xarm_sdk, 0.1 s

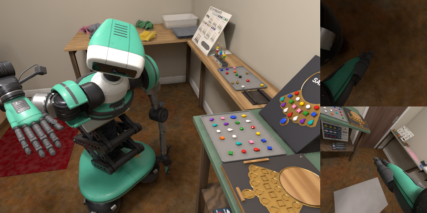R 342 -377 921, 0 1 -100, 100 0 0, 30, tips 55 104 74, 27 143 97, 5 153 102, -18 145 97, -40 123 85. L 276 354 77, 58 54 -61, 71 4 71, 30, tips 56 -104 74, 26 -143 96, 5 -153 102, -18 -144 99, -40 -123 85. Base. Camera 942 -469 1334, -59 59 -55, 73 69 -4
right.set_servo_cartesian([342.4, -376.8, 920.6, -179.8, -0.5, 90.0])
right.set_gripper_position(261)
right.move_thumb(55.2, 103.7, 74.4)
right.move_index(26.6, 143.1, 97.2)
right.move_middle(4.5, 153.4, 102.2)
right.move_ring(-17.6, 144.7, 97.4)
right.move_little(-39.8, 122.6, 85.4)
left.set_servo_cartesian([276.0, 353.6, 77.2, 130.9, -20.7, 115.7])
left.set_gripper_position(262)
left.move_thumb(55.7, -103.7, 74.2)
left.move_index(26.5, -143.2, 96.3)
left.move_middle(4.6, -153.5, 102.3)
left.move_ring(-17.8, -143.7, 99.2)
left.move_little(-40.0, -122.7, 85.1)
base.move(0.0, 0.0, 0.0)

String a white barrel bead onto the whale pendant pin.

right.set_gripper_position(260)
right.move_thumb(55.2, 103.6, 74.4)
right.move_index(26.7, 143.2, 97.1)
right.move_middle(4.5, 153.4, 101.3)
right.move_ring(-17.8, 144.4, 97.8)
right.move_little(-39.9, 122.6, 85.3)
left.set_gripper_position(265)
left.move_thumb(55.7, -103.6, 74.3)
left.move_index(26.4, -143.1, 96.5)
left.move_middle(1.6, -152.5, 100.3)
left.move_ring(-15.5, -143.8, 98.8)
